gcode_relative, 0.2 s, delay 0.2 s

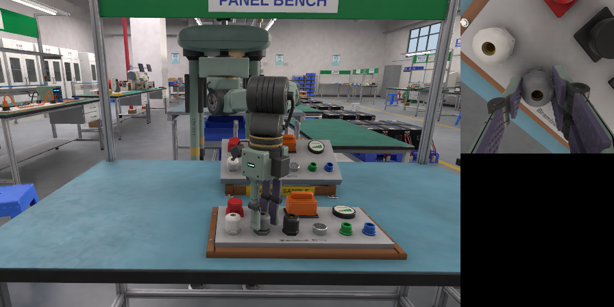R 892 88 59, 0 -1 -100, -71 70 0, 32. Base. Camera 1429 16 336, -97 1 -26, 1 100 1

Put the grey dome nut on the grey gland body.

G91 G1 X0.0 Y0.0 Z0.0 A-0.1 B0.1 C-21.6 S29.9
